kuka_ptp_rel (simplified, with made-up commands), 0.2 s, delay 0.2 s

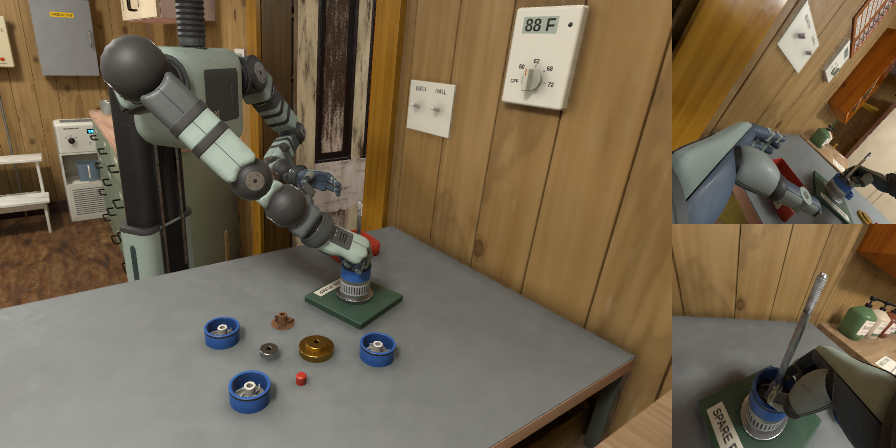R joints 112 51 26 95 -6 -3 -36, 558 -244 83, 1 52 -85, 100 4 4, 4, tips 15 28 104, 13 51 105, 5 38 53, -8 36 47. L joints 15 53 92 131 -56 9 -73, 368 60 133, 40 -92 -3, -92 -40 -1, 80, tips 12 7 104, 18 -86 105, 3 -85 105, -10 -86 102. Torso joints 806. Base. Camera 752 -984 470, -29 88 -37, 95 32 4

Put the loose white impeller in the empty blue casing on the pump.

R: PTP_REL {A1 0.48, A2 0.19, A3 -0.14, A4 0.12, A5 0.24, A6 -0.23, A7 0.01}
R: GRIP(5.3)
R: SET_thumb({thumb_x 1.0, thumb_y -1.1, thumb_z 0.0})
L: GRIP(79.4)
